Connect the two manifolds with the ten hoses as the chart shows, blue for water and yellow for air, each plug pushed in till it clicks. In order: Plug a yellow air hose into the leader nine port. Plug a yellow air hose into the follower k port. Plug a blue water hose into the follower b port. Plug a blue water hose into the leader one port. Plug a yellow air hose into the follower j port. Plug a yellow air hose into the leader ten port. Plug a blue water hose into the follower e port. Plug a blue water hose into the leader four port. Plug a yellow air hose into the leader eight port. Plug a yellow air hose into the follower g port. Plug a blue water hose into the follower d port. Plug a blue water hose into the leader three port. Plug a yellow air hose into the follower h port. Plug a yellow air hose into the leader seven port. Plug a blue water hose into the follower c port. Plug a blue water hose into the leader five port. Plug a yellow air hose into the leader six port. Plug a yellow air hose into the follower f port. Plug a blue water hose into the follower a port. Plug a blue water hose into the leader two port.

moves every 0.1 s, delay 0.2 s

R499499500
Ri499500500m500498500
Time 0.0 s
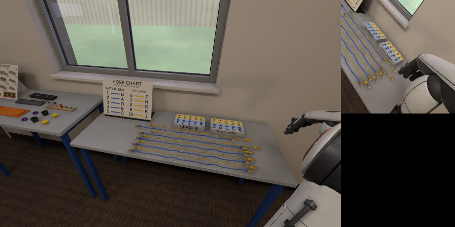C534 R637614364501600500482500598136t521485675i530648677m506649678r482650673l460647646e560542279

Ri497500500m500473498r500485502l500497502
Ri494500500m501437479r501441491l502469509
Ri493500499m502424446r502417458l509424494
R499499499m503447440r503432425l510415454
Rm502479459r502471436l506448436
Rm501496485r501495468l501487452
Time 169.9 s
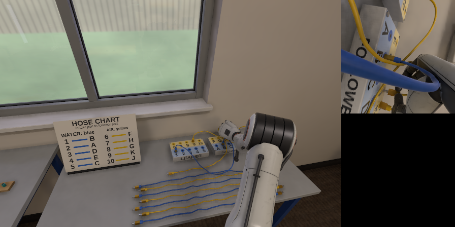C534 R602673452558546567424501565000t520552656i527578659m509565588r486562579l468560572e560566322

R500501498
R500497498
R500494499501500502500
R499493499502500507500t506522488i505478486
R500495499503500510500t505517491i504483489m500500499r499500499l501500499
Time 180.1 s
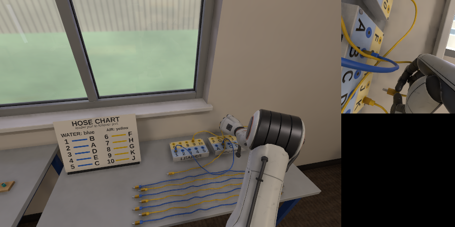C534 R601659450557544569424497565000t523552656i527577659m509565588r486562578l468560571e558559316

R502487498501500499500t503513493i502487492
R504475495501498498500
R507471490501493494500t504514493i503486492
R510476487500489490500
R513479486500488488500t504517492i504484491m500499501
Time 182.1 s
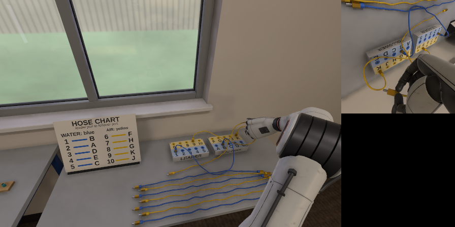C534 R621640428523536591421561496000t520553656i526578660m510564589r486562579l468559572e567554302

R510501489489491489500
R510503488489491489500
R509504489489492488500
R509505490488492488500
R509506490487492489500
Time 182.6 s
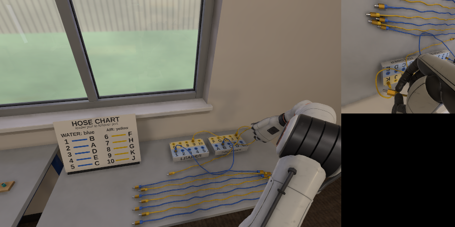C534 R627642422515548587440574470000t520553656i526578660m509564589r486562579l468559572e568555304

R509508490487492489500t505523487i506474481
R507508492487493489500
R506509492487493489500
R506511493487493489500
R505512493487493489500
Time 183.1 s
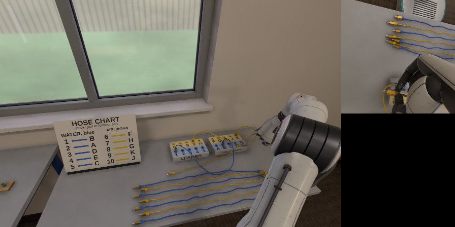C534 R632646416513563576462575445000t520552656i526578660m509564589r486562579l468559572e568558308

R504513494486494489500
R504513495486494489500
R504515495486494489500
R503515495486494489500t504523488
R502515496486494489500
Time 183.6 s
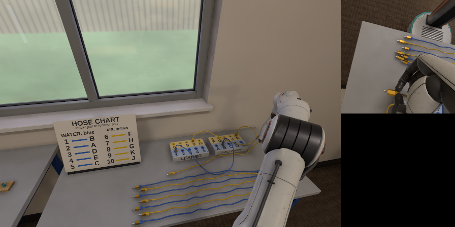C534 R636653412518577561485564424000t520552656i526578660m509564589r486562579l468559572e567563315

R502515496486494489500
R502515496486494489500
R502516496487494489500
R501517497487494489500
R502517496486495489500
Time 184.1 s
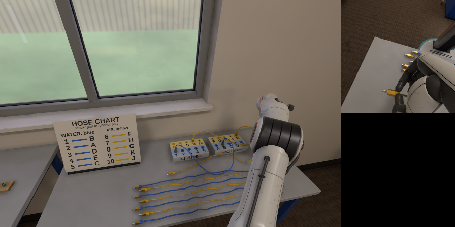C534 R639662408528586543506543410000t519552656i526578660m509564589r486562579l468559572e565570323

R501518496486495488500
R501519497487494488500
R501520497486494489500
R501520497487495489500
R500522497491496492500
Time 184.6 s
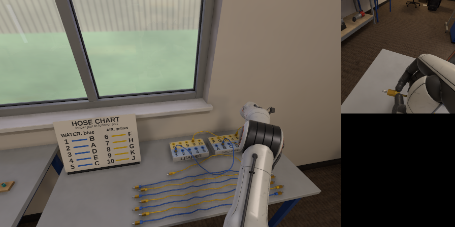C534 R641672406542587526524517404000t519552656i526578660m509564589r486562579l468559572e562579332

R500520498496498496500t503523488i506473480
R500511498498499498500t503521489i506475481m500500499
Rt501517492i504479485m500501498r499500499l501501499
Rt502512494i503484488r499501498l500501499
Ri503485490r500500499
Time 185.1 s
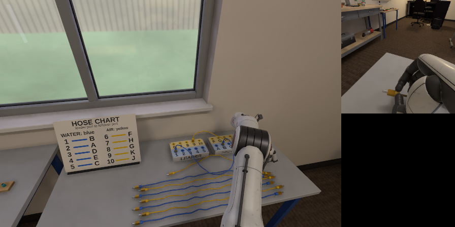C534 R642682405550585516531500405000t519552656i526578660m510564589r486562579l468559572e561588337

Rt503511495i501486491m500500501l501500501
R500501499
R500509499
R499517499
R499521499t503513494i502485490r500500501
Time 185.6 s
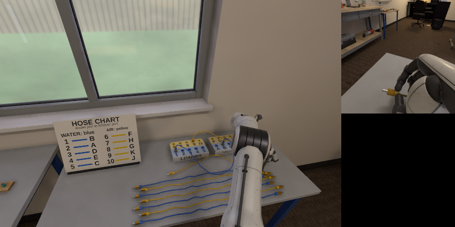C534 R642682405550585516531500405000t519552656i528577659m509565588r486562578l468560571e561588337

R499518499t503512495i502486491
R499509498t503513494i501485490
R499501499501500500500t502512495i499487491
Rt503513494i501485490
R500499499t503512495
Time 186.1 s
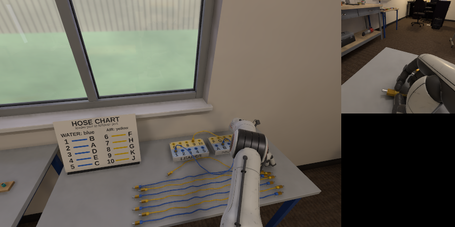C534 R642691405550585516531500405000t519552656i528577659m509565588r486562579l469560572e561593339

hold
hold
Rt503510496i503486492
Rt501505498i501494496
Rt500499500i500501500
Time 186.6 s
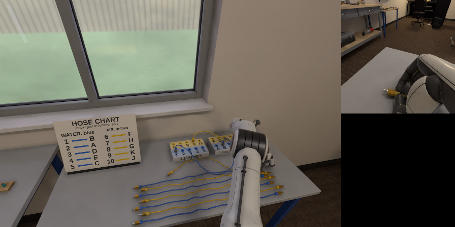C534 R642691405550585516531500405000t518552655i526578659m510565588r486562579l469560572e561593339

hold
Rt500498500i500502500
Rt500497500i500503500
Rt500495500i499504500
Rt503492500i499510499m500498507r500497504l501498505
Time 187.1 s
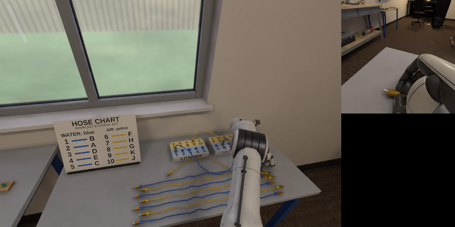C534 R642691405550585516531500405000t518551655i526579659m510565588r486562579l469560572e561593339

Rt504494500i499509498m500499508r500498504l501496507
Rt505498499i500505498m499499508r500497509l502496506
Rm499500508r500499505l501499505
Rm500499507l501500505
Rt501501500m500499505r500500503l500500504
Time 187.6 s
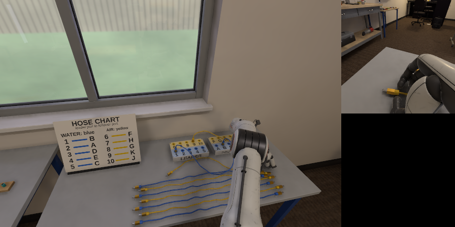C534 R642691405550585516531500405012t522543655i525590657m509563596r486559585l469556578e561593339

R497494498m500500503
R493487497m500500502r500500503l500500502
R489482496r500500503
R486480495m500500501
R486480495r500499502
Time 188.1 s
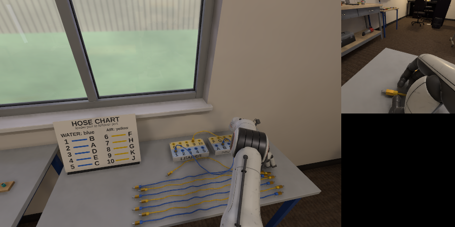C534 R641689404550585517531500405010t524544654i525590657m509562604r486558591l469556584e561590338

R487480496
R492486497
hold
hold
hold
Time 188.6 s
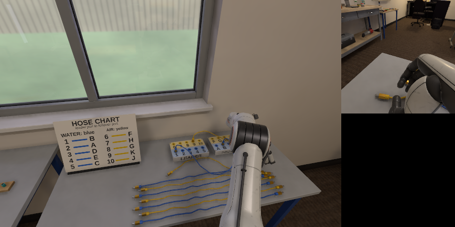C534 R635679403550585517531501405010t524544655i525590657m509562605r486557594l469556585e557581335

R505506500500496500500
R511513502500491500500
R514517503500490500500
R512516503500491500500
R510514503
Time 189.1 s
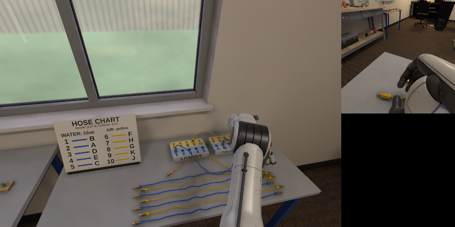C534 R637681403549585518535500406010t524544655i525590657m509562605r486557594l469556585e558582335

R508511503
R505510502
R502507500
R501502500
R500500499
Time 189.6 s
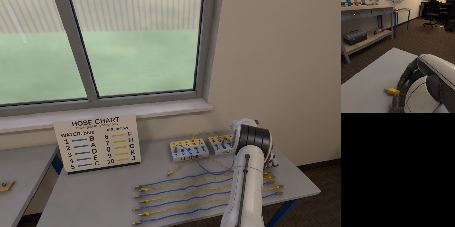C534 R643690405547585523544500410010t524544655i525590657m509562605r486557594l469556585e560586336

hold
hold
hold
hold
hold
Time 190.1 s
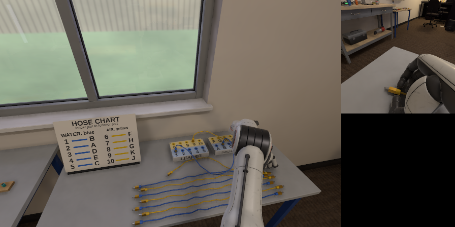C534 R643691406547585523544500410010t524544655i525590657m509562605r486557594l469556585e561587336

R500498498
hold
hold
hold
Rt500505500i500494500
hold
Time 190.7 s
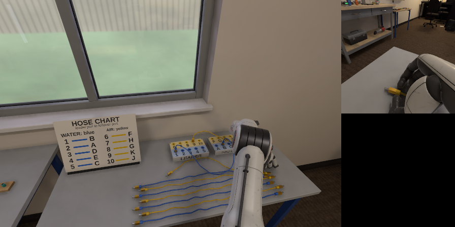C534 R643691405547585523544500410010t524544655i525590657m509562605r486557594l469556585e561586336

Ri500494500
Rt500502500i501494499
Rt500502500i501494499
Rt500503500i501494500
Rt500504500i500495500
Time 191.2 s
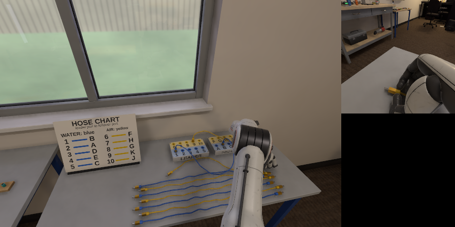C534 R643691405547585523544500410002t524549655i525583657m509562605r486557594l469556585e561586336

Rt500499500i500498500
Rt501507496i501493495m500500498r500500498l501500498
Rt502515492i503486491m500500495r500500496l501500496
Rt503521488i504480487r500500496
Rm500500495r500500496l501501496
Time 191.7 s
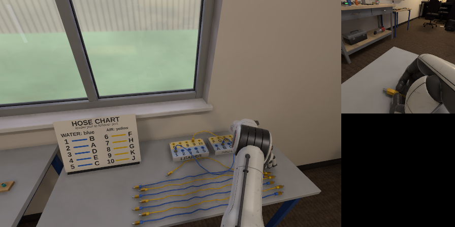C534 R643691405547585523544500410000t524550655i526578657m509562605r486557594l470556584e561586336

R499497499t503523488i504479487m500500496r500500496l501501496
R499495499m500500496r500500496
R500492499m500500496r500501496l500501497
R500489499m500500496r499501496l500501497
R500485499m500500496r499501496l500501497
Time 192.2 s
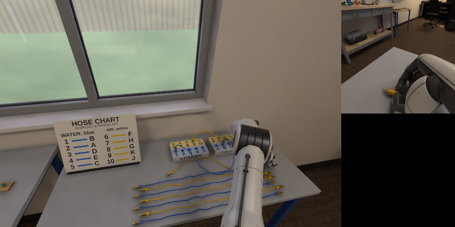C534 R643690405547585523544500410000t524551655i527578657m509562597r486557586l470557578e561586336

R499481499m500501496r499501497l500501497
R499479499
R499480499m500502498r500502498l500501498
R500485499
R500493499
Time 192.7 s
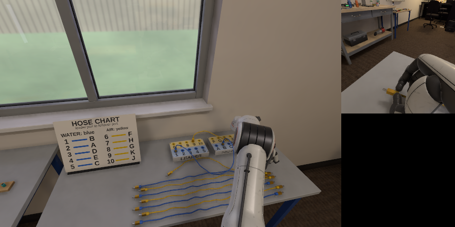C534 R643682405547585523544500410000t524551655i526578657m509563590r486558581l469559573e560581334

Rm500500499r499502499
hold
hold
R498487500502500500500
R497476501504501502500
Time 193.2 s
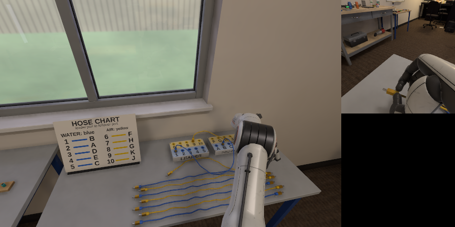C534 R643679405547585523544500410000t524551655i526578657m509564589r485561579l469559572e560580333

R497473502508504505500
R497478502511506509500
R496480503513507510500
R496481502514507510500
R496482502514507511500
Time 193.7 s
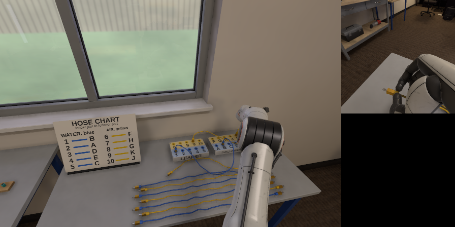C534 R641668407542585532537516408000t524551655i526578657m509564589r485561579l469559572e559573329

R496482502514507511500
R496483503514507511500
R496484503514507511500
R496484502514507511500
R495485503514506510500
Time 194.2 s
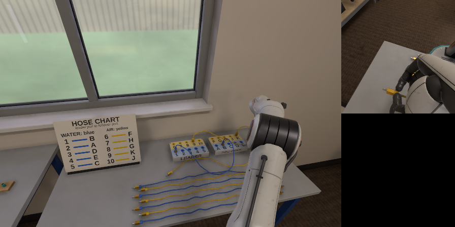C534 R639659410531582549518545413000t524551655i526578657m509564589r485561579l469559572e561565321

R495485503514506510500
R494485504514507511500
R494486503514507511500
R493487504514507511500
R493488505513507511500
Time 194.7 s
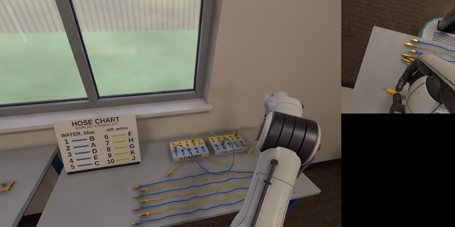C534 R636651414524572565496568427000t524551655i526578657m509564589r485561579l469559572e563559313

R492490506513508511500
R492490506513508511500
R491491506513508511500
R491492508513508511500
R490493508512508511500
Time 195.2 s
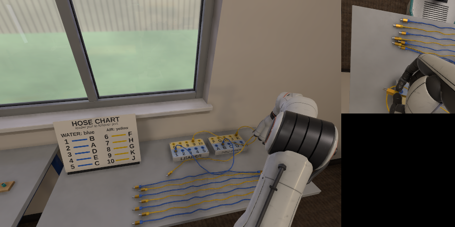C534 R632646418522560576473579445000t524551655i526578657m509564589r485561579l469559572e564555307

R489495508512508511500
R489496508511509512500
R489497509511509512500
R489497509511509512500
R489499509511510512500
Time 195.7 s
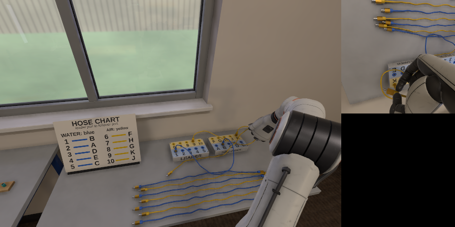C534 R627641424526546585446580473000t524551655i526578657m509564589r485561579l469559572e563553304

R489499509510510512500
R488500509509510512500
R487499510509510512500
R487499510509510511500
R487500510509511512500
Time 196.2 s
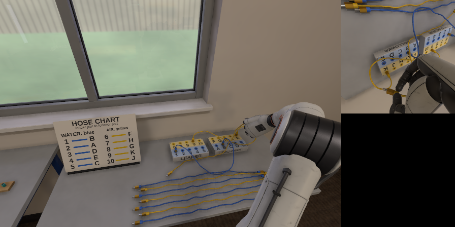C534 R622640430534538586427568499000t524551655i526578657m509564589r485561579l469559572e563552302

R487500511508512512500
R487500511507511512500
R486500512507511512500
R486501512507512512500
R485501512506512512500
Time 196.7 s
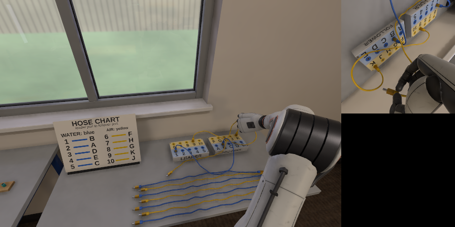C534 R616640437545534583416548525000t524551655i526578657m509564589r485561579l469559572e561551303

R485502512506512512500
R484503513506512513500
R484505514505512513500
R483507515504512513500
R484510514503512512500
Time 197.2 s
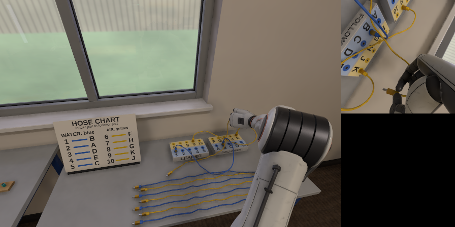C534 R609642444555538574416523550000t524551655i526578657m509564589r485561579l469559572e557551305

R485514512502512513500
R487518511501511512500
R490520508501508508500
R493520504500504504500
R497512500
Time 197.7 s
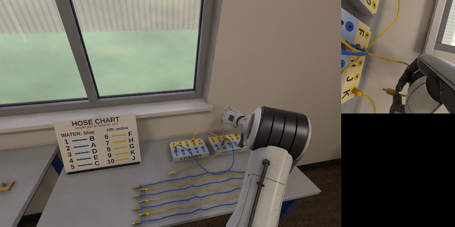C534 R603648451560549563426504567000t524551655i526578657m509564589r485561579l469559572e555554312

hold
R499499499501499500500
hold
hold
R499509498500500499500
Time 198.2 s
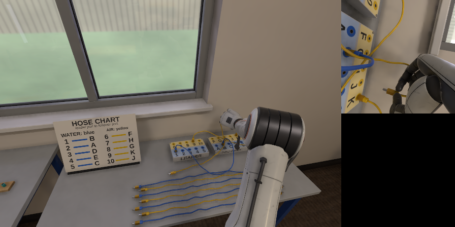C534 R602654452560551562428501569000t524551655i526578657m509564589r485561579l469559572e555557314

R499519498499500498500
R498524498499500498500
R499523498500500498500
R499523497
R499521498
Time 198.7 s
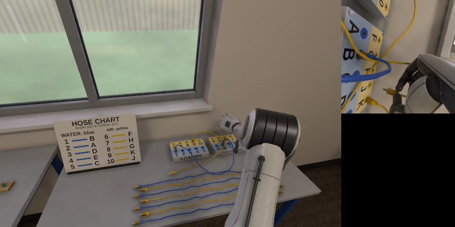C534 R601662452561550561428503569000t524551655i526578657m509564589r485561579l469559572e555559317

R499515499
R500509499
R500505498
R500505498
hold
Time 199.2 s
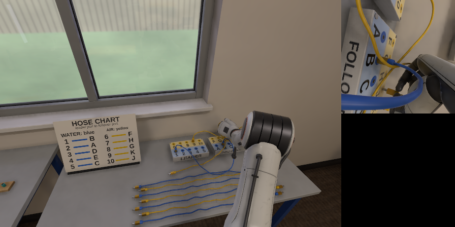C534 R601672451561550561428503569000t524551655i526578657m509564589r485561579l469559572e557564321

hold
hold
R499503498
R499506498501500499500
R499508497
R498510496501500499500
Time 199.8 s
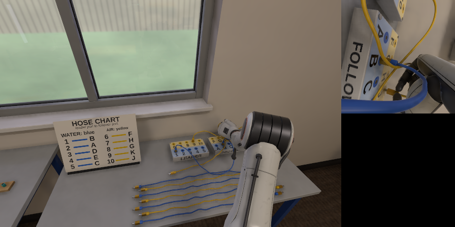C534 R601673451561549562428503569000t524551655i526578657m509564589r485561579l469559572e558564322

R499510496
R499512496500500500500
R499512495502500500500
R499513495502500500500
R499513496498500500500
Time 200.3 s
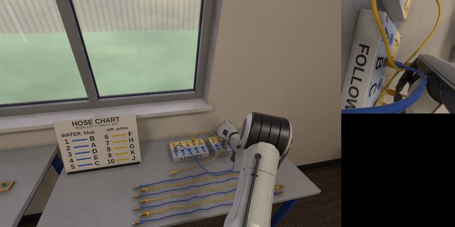C534 R601674451562547563428502569000t521551655i526578657m509564589r485561579l469559572e558566323

R499513498494500499500
R500512499493500500500
R501510499494500502500
R502507498497500501500
R502503498501500500500
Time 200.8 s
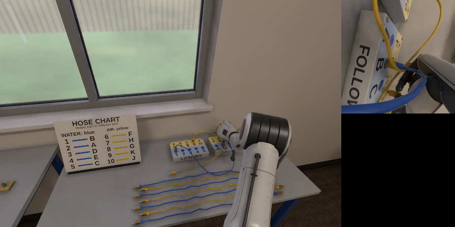C534 R601675452562549562428504569000t520551656i526578657m509564589r485561579l469559572e558566324

R502500498
R502497499
hold
R501497499
hold
